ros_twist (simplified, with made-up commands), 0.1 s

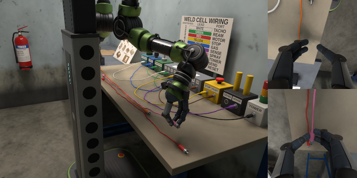R 88 -476 69, 0 0 -100, 99 12 0, 7, tips 0 -14 144, 12 11 145, -12 10 146. L 82 444 67, 0 0 -100, -100 -3 0, 22, tips 0 20 145, 12 -19 147, -12 -19 147. Base. Camera -335 -961 436, 44 82 -37, 89 -46 2

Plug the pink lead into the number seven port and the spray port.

right_twist: {linear: {x: 0.001, y: -0.016, z: -0.009}, angular: {x: 0.03, y: 0.00, z: 0.00}}
right_gripper: {position: 0.000}
right_thumb: {thumb_x: 0.000, thumb_y: 0.000, thumb_z: 0.000}
right_index: {index_x: 0.000, index_y: 0.000, index_z: 0.000}
right_middle: {middle_x: 0.000, middle_y: 0.000, middle_z: 0.000}
left_twist: {linear: {x: 0.001, y: -0.016, z: 0.008}, angular: {x: 0.03, y: 0.00, z: 0.00}}
left_gripper: {position: 0.022}
left_thumb: {thumb_x: 0.000, thumb_y: 0.000, thumb_z: 0.000}
left_index: {index_x: 0.000, index_y: 0.000, index_z: 0.000}
left_middle: {middle_x: 0.000, middle_y: 0.000, middle_z: 0.000}
cmd_vel: {linear: {x: 0.017, y: -0.195}, angular: {z: -0.16}}
